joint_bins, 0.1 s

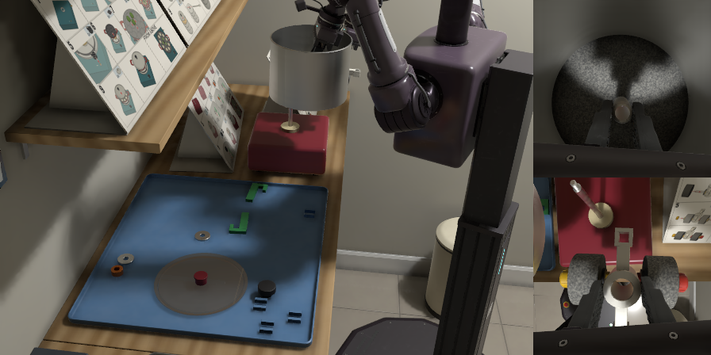R joints 148 55 -120 129 -69 27 -41, 418 -170 286, 23 20 -95, 46 -88 -8, 41. L joints 157 11 -111 111 -74 42 32, 406 35 359, 29 17 -94, 51 -86 0, 21. Torso joints 753. Base. Camera -348 1470 1008, 45 -72 -52, -85 -53 1

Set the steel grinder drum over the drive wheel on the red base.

128 128 128 128 128 128 129 73 128 129 128 129 128 128 128 0 128 133 117 128
